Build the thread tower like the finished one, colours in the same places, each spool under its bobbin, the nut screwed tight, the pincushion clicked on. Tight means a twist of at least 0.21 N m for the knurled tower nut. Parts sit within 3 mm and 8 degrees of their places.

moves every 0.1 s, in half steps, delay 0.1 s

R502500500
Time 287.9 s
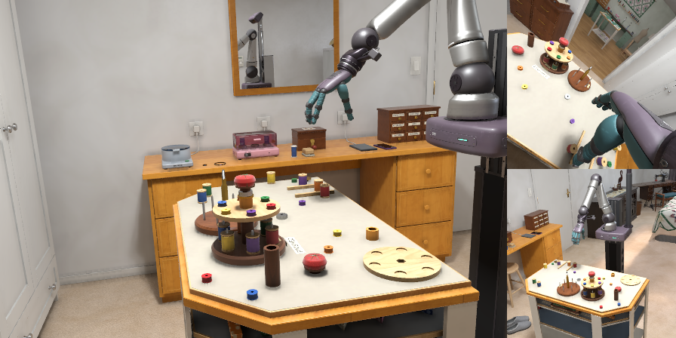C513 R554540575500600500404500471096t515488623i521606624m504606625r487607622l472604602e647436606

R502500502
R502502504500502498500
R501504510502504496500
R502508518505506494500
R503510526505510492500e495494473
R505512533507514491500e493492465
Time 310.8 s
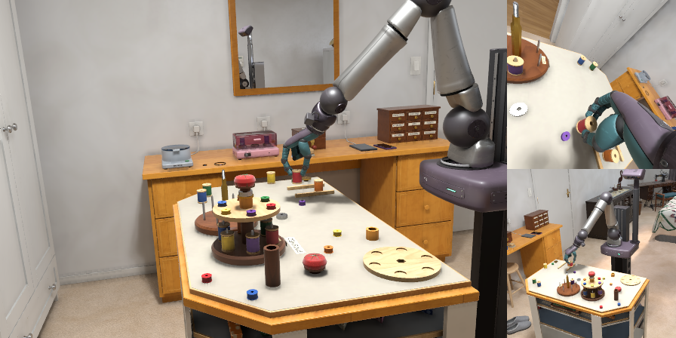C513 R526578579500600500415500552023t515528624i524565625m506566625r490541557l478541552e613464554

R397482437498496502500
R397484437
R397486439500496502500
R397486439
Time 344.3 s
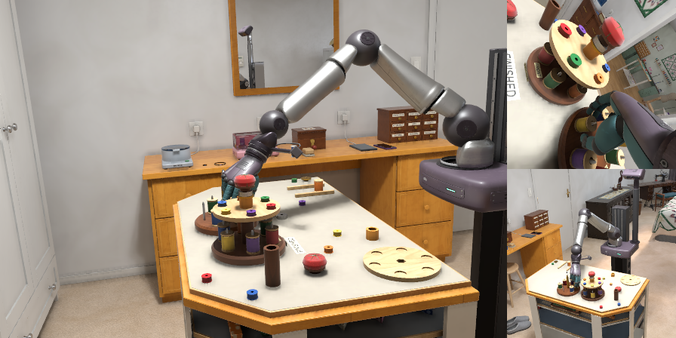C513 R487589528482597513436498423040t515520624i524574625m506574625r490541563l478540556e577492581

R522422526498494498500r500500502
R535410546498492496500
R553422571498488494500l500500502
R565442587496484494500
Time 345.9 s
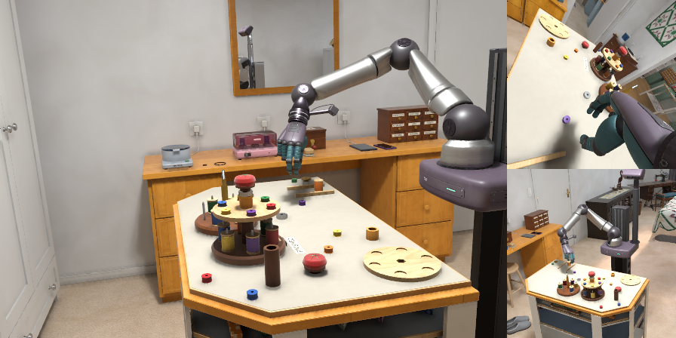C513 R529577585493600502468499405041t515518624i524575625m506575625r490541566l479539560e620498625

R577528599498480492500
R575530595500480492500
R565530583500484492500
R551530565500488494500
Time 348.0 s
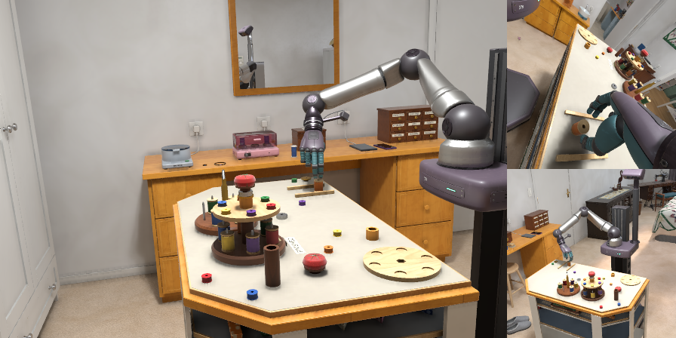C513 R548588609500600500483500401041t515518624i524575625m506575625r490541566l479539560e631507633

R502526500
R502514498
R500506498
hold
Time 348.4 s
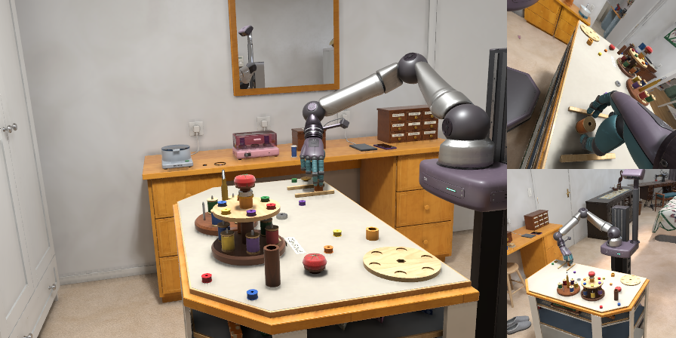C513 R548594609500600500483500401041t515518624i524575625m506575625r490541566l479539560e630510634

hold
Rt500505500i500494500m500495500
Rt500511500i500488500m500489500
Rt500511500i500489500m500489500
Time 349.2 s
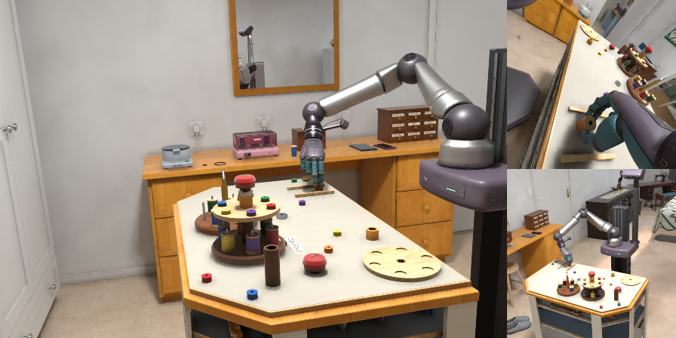C513 R547594609500600500483500401024t515528624i523567625m506566625r490541565l479540559e630510634

R498476494t501512497i499492498m499494498r500500497
R490452488500502500500r500500497l501501498e502482490
R464438468500508500500l500500498e484474484
R439436445500512500500t501512497m500495499r500500497l500500498e462474480
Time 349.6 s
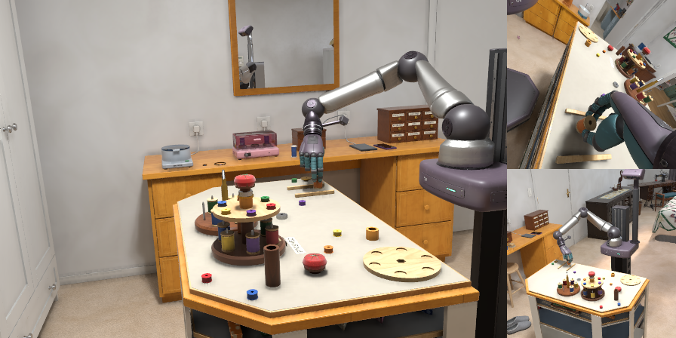C513 R546589608500600500483500402021t515529624i523566625m506564624r490540561l479540556e630508633

R419438429500516500500m500497499l500500498
R413440423500518500500
R411442421500518500500r500501498l500501498
R411444419500518500500
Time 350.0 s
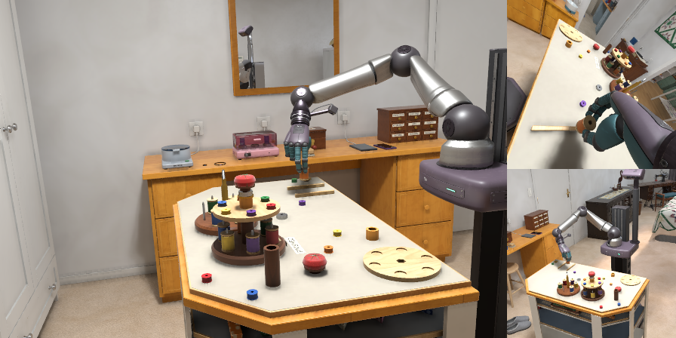C513 R533579596500600500474500404021t515529624i523566625m506564624r490540559l479540553e622504629

R411444421500518502500
R411446421500520502500r500501499l500501499
R413446421500520502500
R411446421500520500500
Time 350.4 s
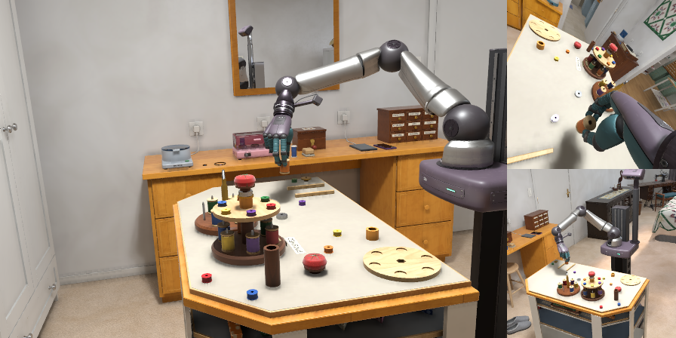C513 R517570583500600500463500407021t515529624i523566625m506564624r490542557l478541552e610499622

R411446421500518500500r499501499l500500499
R411448421502518502500e429492445
R411450419502518502500
R409454419500518502500
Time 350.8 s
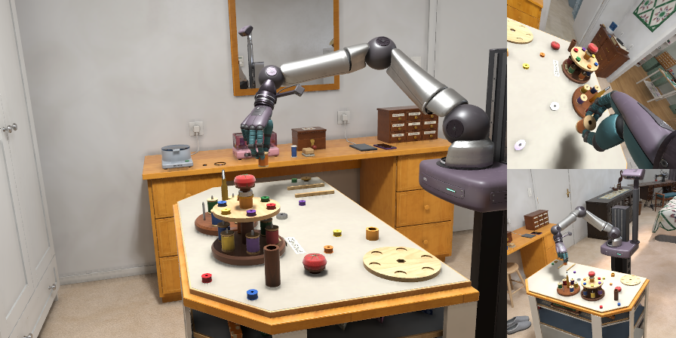C513 R501561569501600500453501412021t515529624i523566625m506564624r490543556l478542551e598496613

R407458417500520502500
R407466417500520502500
R407476415500520502500
R407488415500520500500
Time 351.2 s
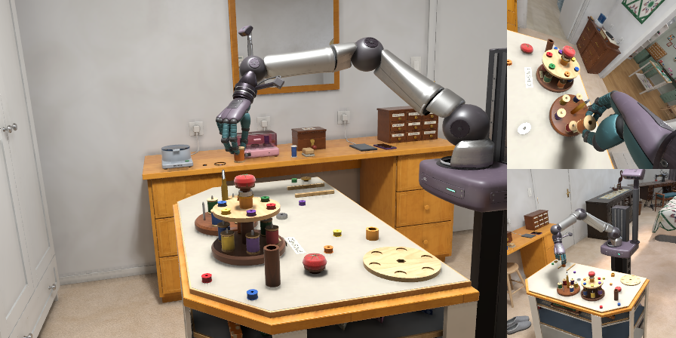C513 R485554555501600500443500418021t515529624i523566625m506564624r490543556l478542551e585497601

R407510419500520502500
R413534423502518502500
R427566435502516502500
R445588449500512502500
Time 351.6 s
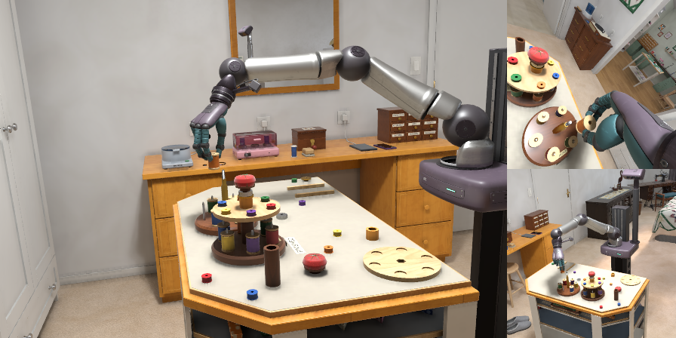C513 R469557542501600500434500425021t515529624i523566625m506564624r490543556l478542551e572503586

R466596470
R484584486500504502500
R496554496
R500526498
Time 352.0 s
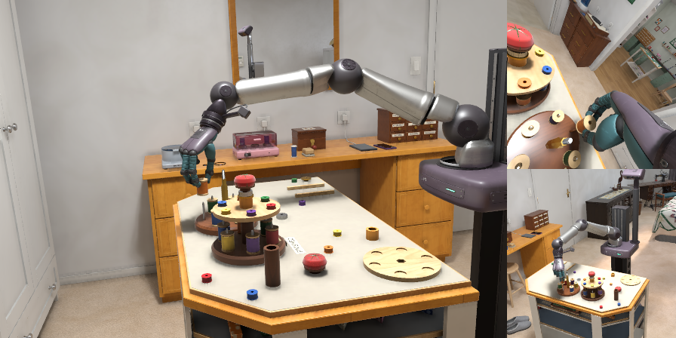C513 R463572536500600500431500428021t515529624i523566625m506564624r490543556l478542551e565511580

hold
hold
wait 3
R504498502
R504498504
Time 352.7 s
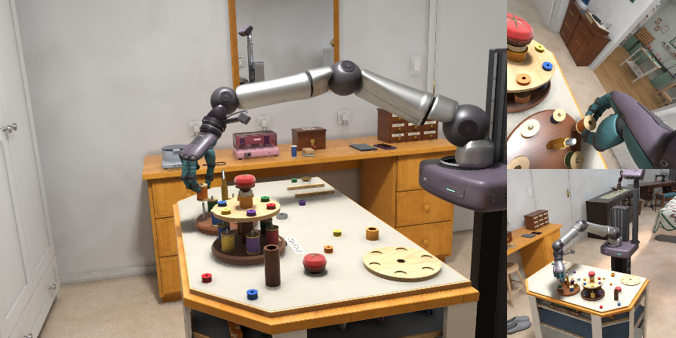C513 R463574536500600500431500428021t515529624i523566625m506564624r490543556l478542551e564512581

hold
hold
hold
R500504502496500498500
R500514504492500494500
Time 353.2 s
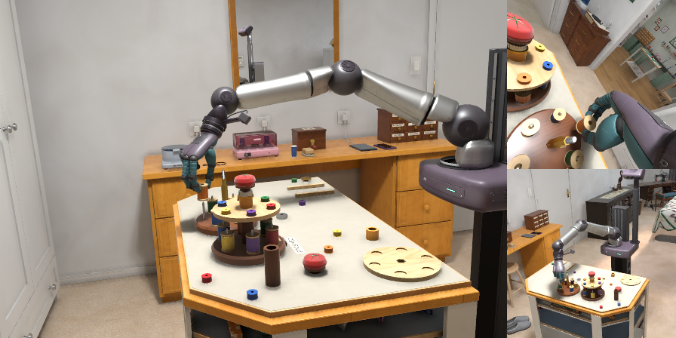C513 R463574536500600500431500428021t515529624i523566625m506564624r490543556l478542551e565512581

R500524504e488534506
R502534502
R502544500
R504556498
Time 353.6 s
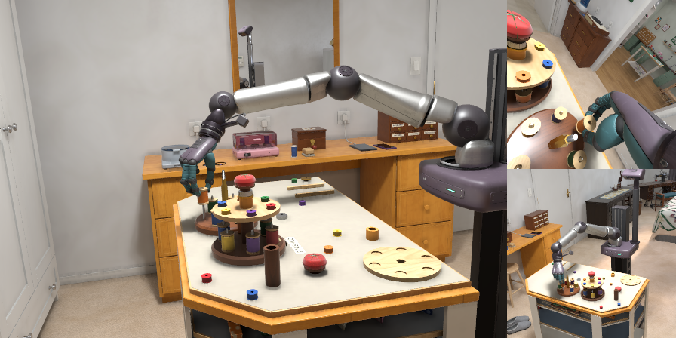C513 R462578537503600497431499428021t515529624i523566625m506564624r490543556l478542551e563516582

R502556498
R502546500
R502528500
hold
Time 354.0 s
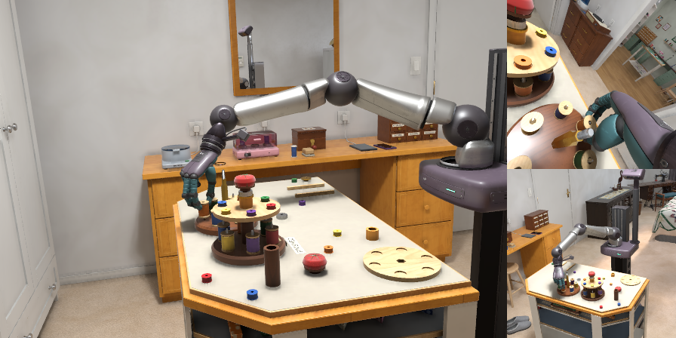C513 R462587537503600497431500428021t515529624i523566625m506564624r490543556l478542551e562520583

hold
Rt500512497i499492498
hold
hold
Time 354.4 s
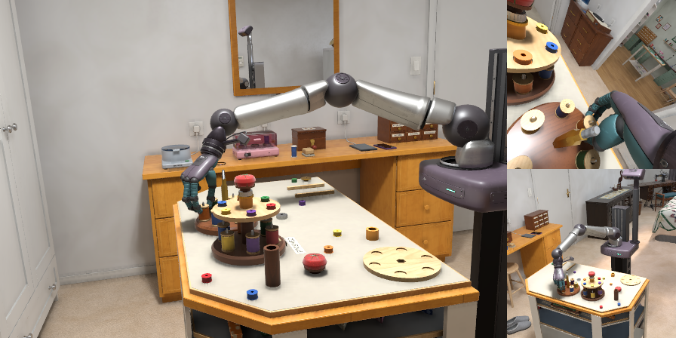C513 R462589537503600497431499428021t514529624i523566625m506564624r490543556l478542551e562521583

Rt501506499i500496499m500498500
Rt501500500i500501500m500499500
Rt501498500i500503500m500502500
Rt501496500i500504500m500504500
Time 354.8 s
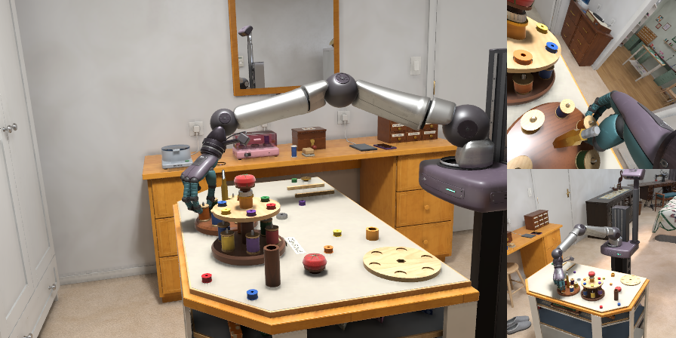C513 R462588537503600497431499428022t514528624i524566625m506565624r490543556l478542551e562521583

Rt500493500i500507500m500508500r500499502l500499501
Rt500493500i500505500r501497503l501497503
Rm500505501r500498506l501498505
Rt501498500r500499504
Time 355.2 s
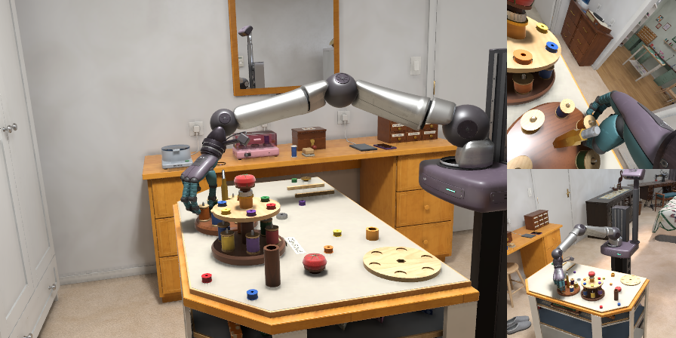C513 R462589537503600497431499428036t514522624i524573625m506572624r490541558l478540552e562521583

R504484500t501498500i500502500m501503500r500500503
R504458498m501502500r500500502l500501503
R506426492t500498500r500500502
R510396484i500501500r500500502l500500502
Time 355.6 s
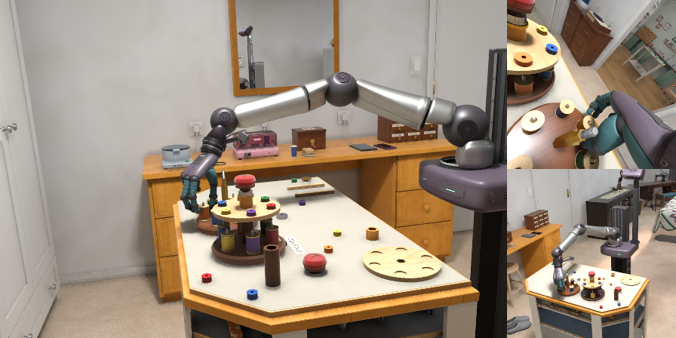C513 R463587537503600497431500428041t515519624i524575625m506575625r490540563l478539556e562520583

R518384468r500500502
R527382450r500500502l501500501
R537394432l501500501
R545410417502500500500
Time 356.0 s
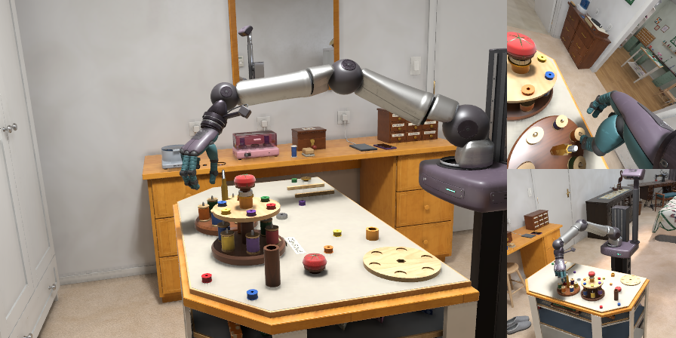C513 R465568532502600497431499428043t515518624i524576625m507575625r490540565l478540559e565510580

R551426405l500499501e524444468
R555444395502500502500
R559458389
R562472385500498502500
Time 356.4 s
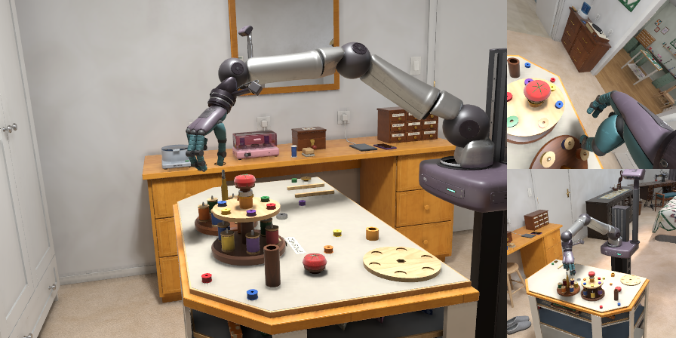C513 R473555516502600498431500428043t515518624i524576625m507575625r490540566l479539560e570500574

R564482383
R564490383
R564498381502500502500
R564504383
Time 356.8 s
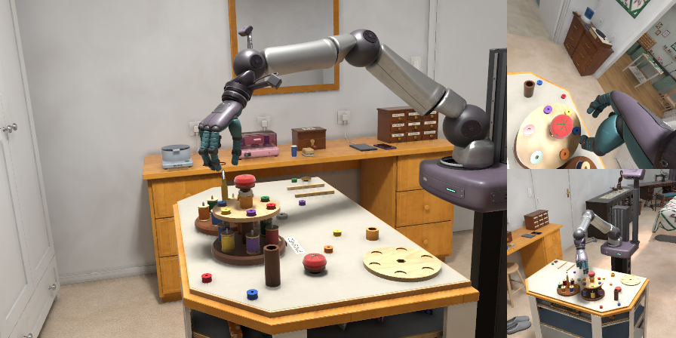C513 R483551496501600498431500427043t515518624i524576625m507575625r490540566l478539560e574492567

R562512383
R562520385e505494438
R559534389e501500438
R557548395502498502500e499506436
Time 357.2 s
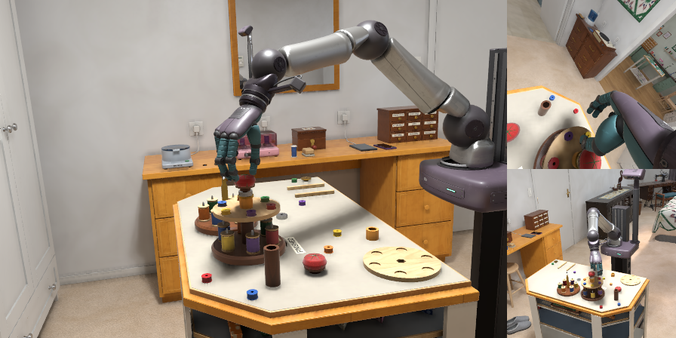C513 R493553476501600499431500427043t515518624i524576625m507575625r490540566l478539560e576488556

R551566405
R545588421
R533596442
R520592466
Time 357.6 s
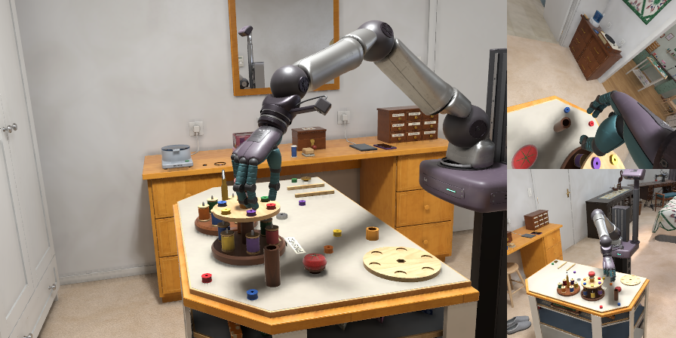C513 R502564458500600500432500427043t515518624i524576625m507575625r490540566l478539560e576490545

R512570484
R506538496
hold
hold
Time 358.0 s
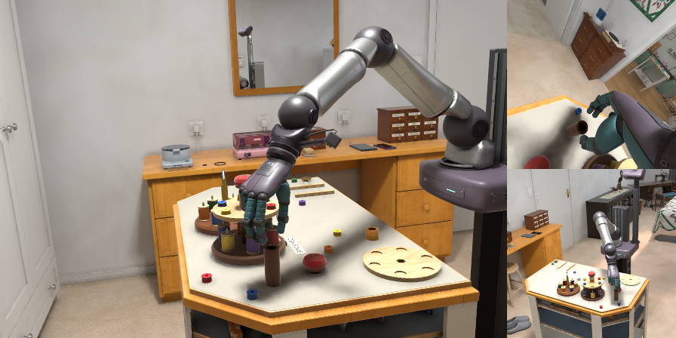C513 R505577454500600500432500427043t515518624i524576625m507575625r490540566l478539560e574493540

hold
hold
hold
R500498504
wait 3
R502516502
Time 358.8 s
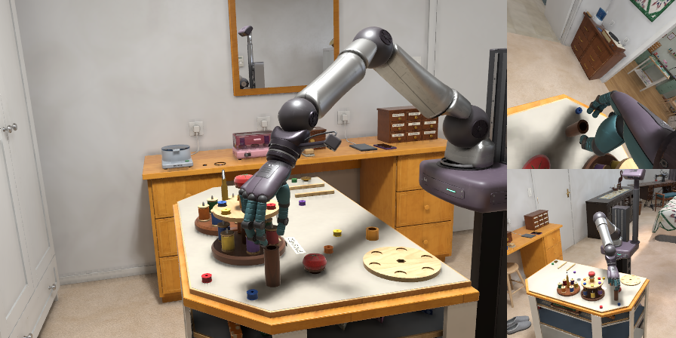C513 R505578454500600500432500427043t515518624i524576625m507575625r490540566l478539560e574493540

R502532502
R504542502
R502536502
R502526502
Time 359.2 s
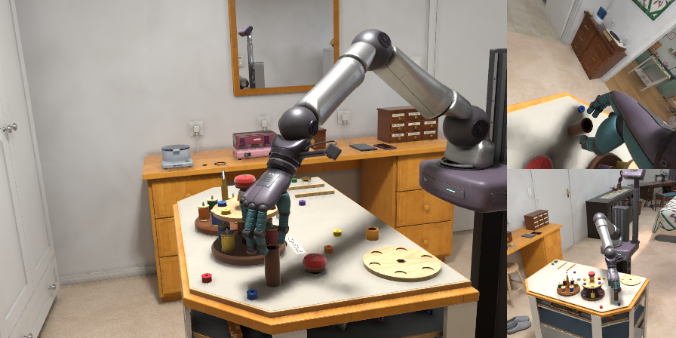C513 R505583454500600500432500427043t515518624i524576625m507575625r490540566l478539560e573495539

R502516504
hold
hold
hold
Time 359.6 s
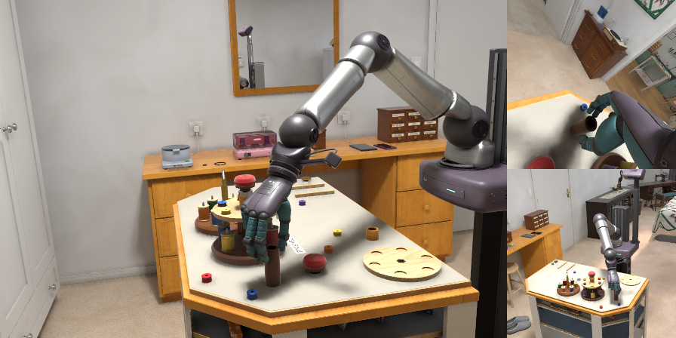C513 R505586454500600500432500427043t515518624i524576625m507575625r490540566l478539560e572496538

Rt500505500i500495500m500494500
Rt500511500i500488500m500488500
Rt500508500i500492500m500493500
Ri500499499m500499499l500500499
Rt501509498i499497499m499497498r500500498l501500498
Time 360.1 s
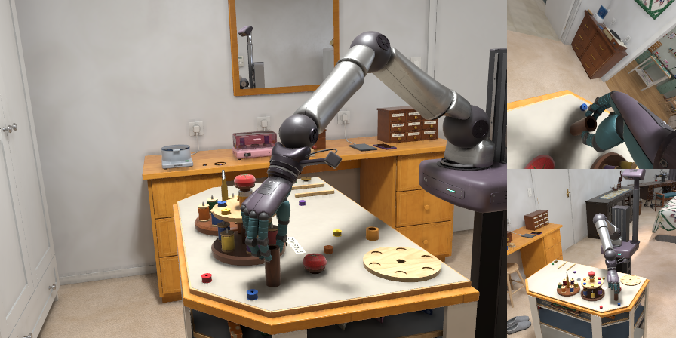C513 R505586454500600500432500427026t515526624i524567625m507566625r490540566l478539560e572496539

Rt501514497i499494499m499494498r500500497l501500497
R502494502r500500497
R502472502i499493498m500495499r500500497l501500497
R500444504t501511497i499491498m500494499r500500497
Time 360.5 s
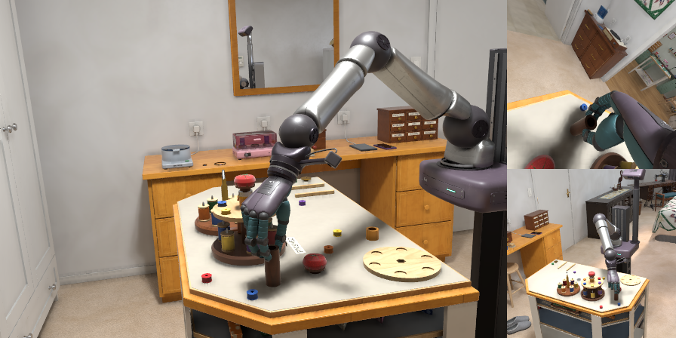C513 R505585454500600500432500427021t515530624i524567625m506565624r490540563l479539557e572496539

R498410510r500500497l501501498
R498390516t501512497r500500497l500500498
R494378526e520468532
R492376536r500501497l500500498e520470536
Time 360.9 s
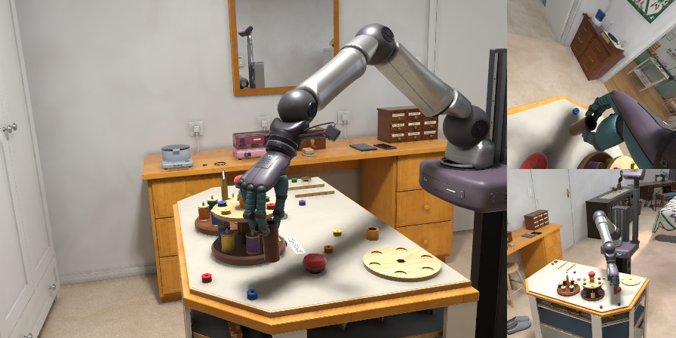C513 R504571455500600500432500427021t515529624i524566625m506564625r490540559l479539554e575491541

R487382548e517474540
R481388562e517476542
R477400576i499493498r499501499l500501499e515480546
R473412590500502500500e513482552
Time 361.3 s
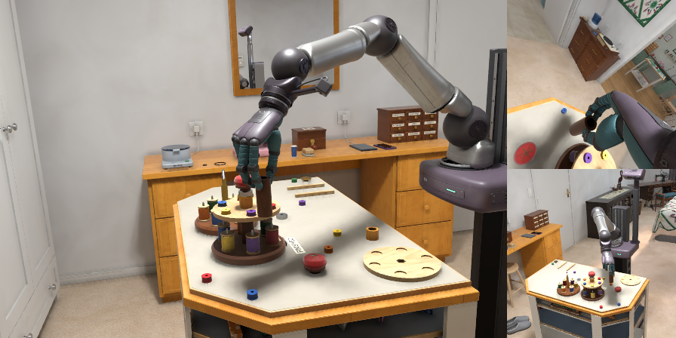C513 R501551463500600500432500427021t515529624i524566625m506564625r490541557l479539552e579486548

R469430604
R467446612r500502499l500501499
R464462618
R462472620
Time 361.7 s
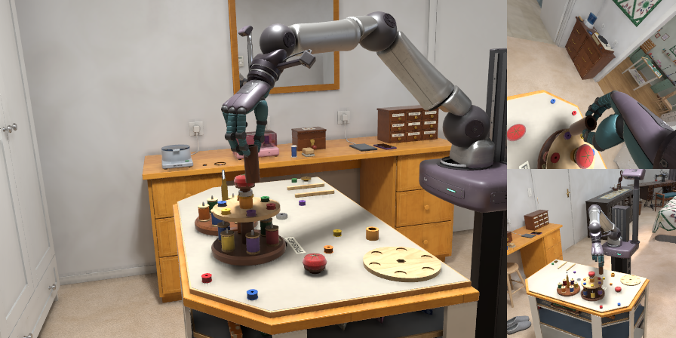C513 R496539481500600500431500427021t515529624i524566625m506564625r490542556l478541551e581483558

R462482624
R462492624
R462498624
R462502624500502498500
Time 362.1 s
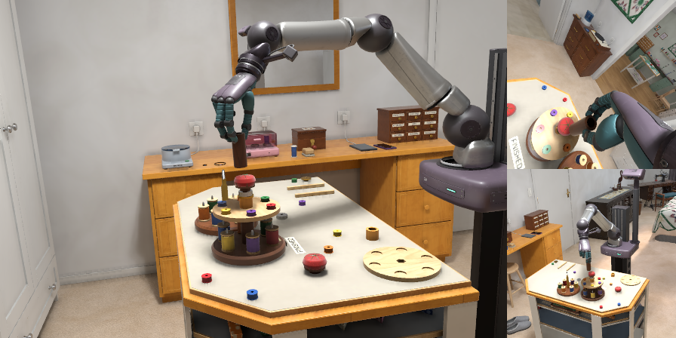C513 R489537501500600500431500427021t515529624i524566625m506564625r490543556l478541551e582484568

R462506624
R464510624e489530554
R464516622
R464524618
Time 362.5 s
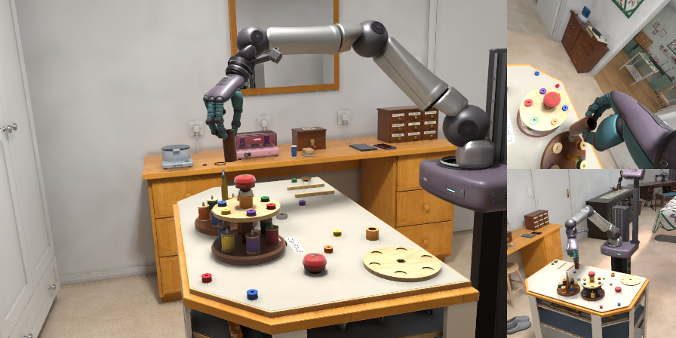C513 R482538522500600500431500428021t515529624i524566625m506564625r490543556l478541551e581487577

R471534596
R479542570
R490532538
R498516516
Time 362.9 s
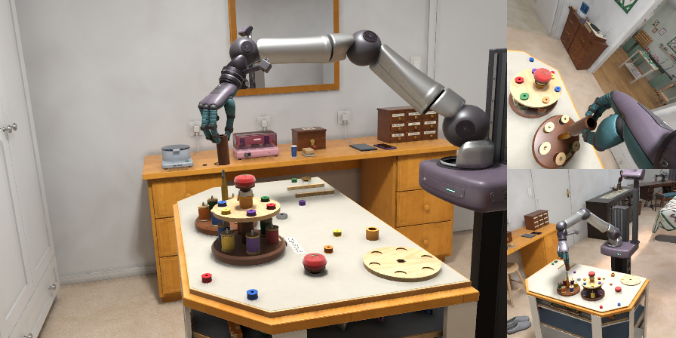C513 R477544538501600500431500428021t515529624i524566625m506564625r490543556l478541551e579492584

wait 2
R502498500
hold
R502500500500500502500
R504502502498500506500
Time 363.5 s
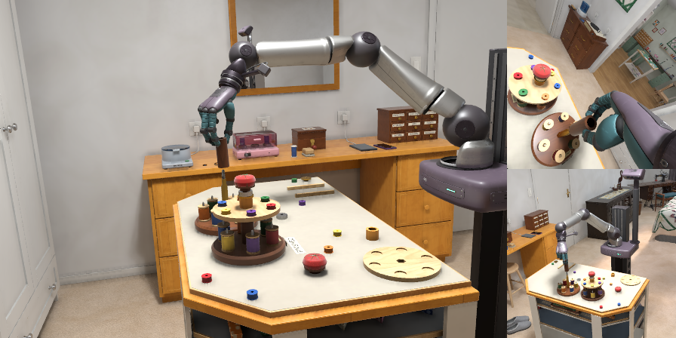C513 R477545539500600500431500428021t515529624i524566625m506564625r490543556l478541551e578493585

R504506502498500508500
R504516502
R502530500
R502544500
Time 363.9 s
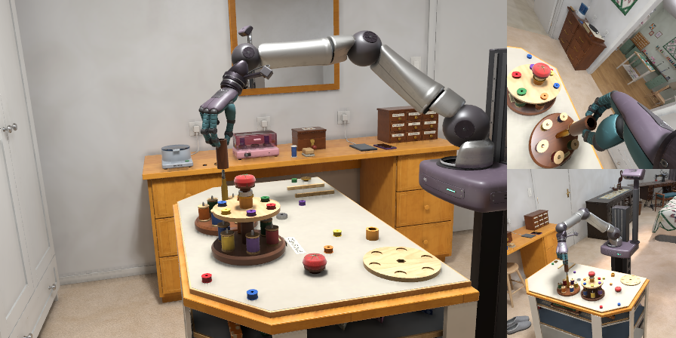C513 R477547539497600499431497428021t515529624i524566625m506564625r490543556l478541551e580493587

R502554500
R504560500
R504570500
R502582500
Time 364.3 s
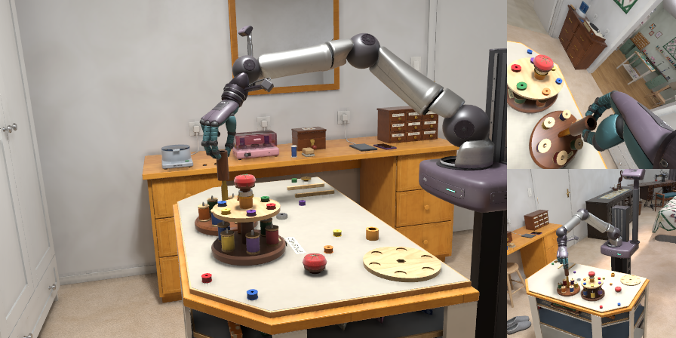C513 R477555540497600499431497428021t515529624i524566625m506564625r490543556l478541551e579495589

R502592500
R502596500e480540520
R504586500e482538518
R504568500e486532514
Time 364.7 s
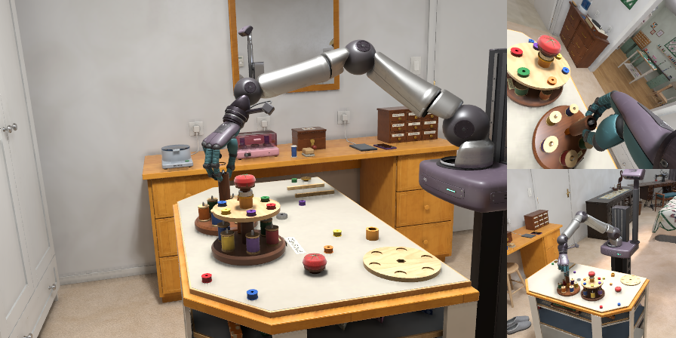C513 R477570540497600499431497428021t515529624i524566625m506564625r490543556l478541551e576500591

R502542500e490520506
R502520500e494510500
R502506500
hold
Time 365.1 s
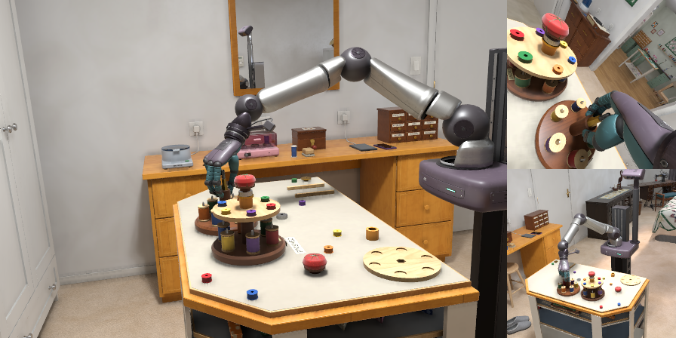C513 R477580540497600499431497428021t515529624i524566625m506564625r490543556l478541551e574504593

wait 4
R502498498
hold
hold
hold
Rt501509498i499494498m500496498
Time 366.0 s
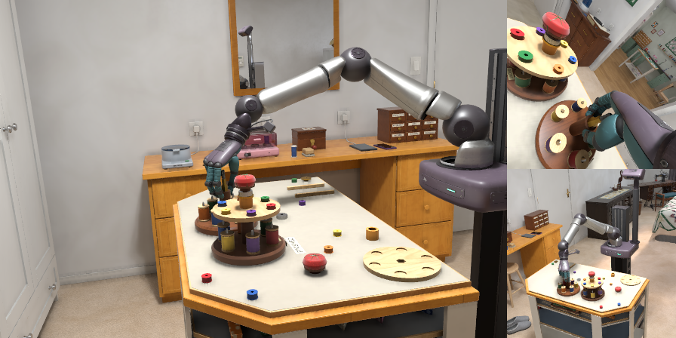C513 R477580539497600499431497428021t515529624i524566625m506564625r490543556l478541551e574504592

Rt500503499i500498499m500499499
R504500500t500499500i500501500m500501500
Rt500497500i500503500m500503500
Rt500495500i500505500m500505500
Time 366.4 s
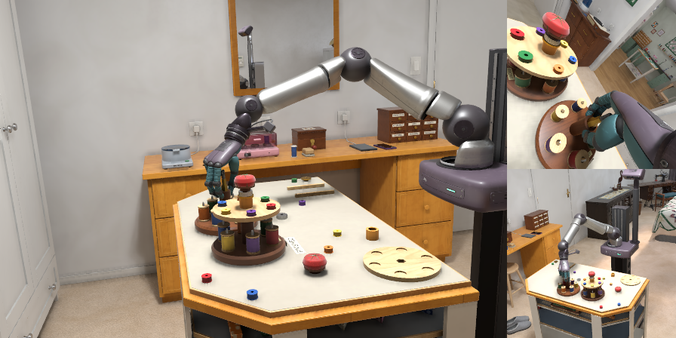C513 R477580539497600499431497428023t515528624i524567625m506565625r490543556l478541551e574504592

Rt500491500i500509500m500510500r500500503l500500503
Rt500493500i500506500r500499504l500499503
Rm500505500r500498507l501498506
R502494500r500499504l500499503
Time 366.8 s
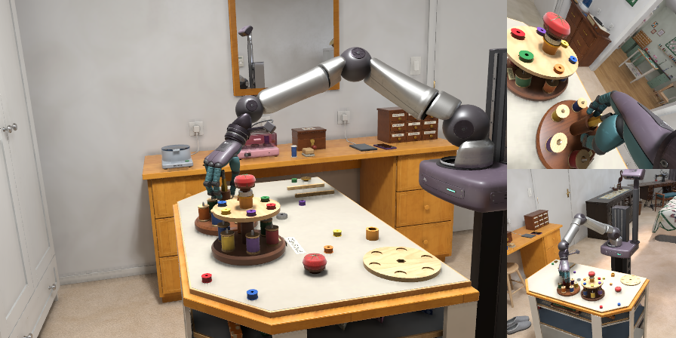C513 R477580539497600499431497428040t514520624i524575625m506574625r490542558l478541553e574504592

R502476500r500501503l500500503
R502450500r500500502l500500502
R500422500r500500502
R500400500l501500502
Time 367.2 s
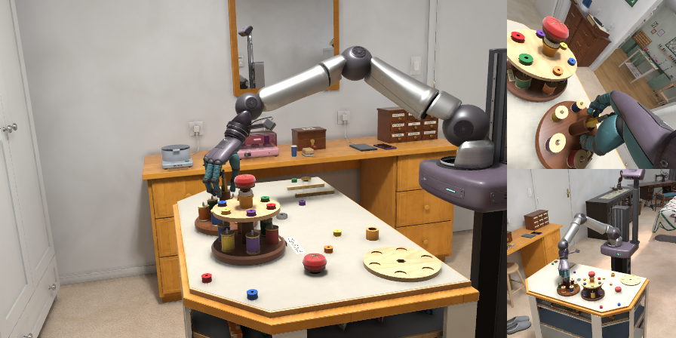C513 R477577539497600499431497428042t514518624i524575625m506575625r490542563l478540557e575502592

R502390500r500499501
R502388500r500499501l501500501
R502400500r500499501
R502418498
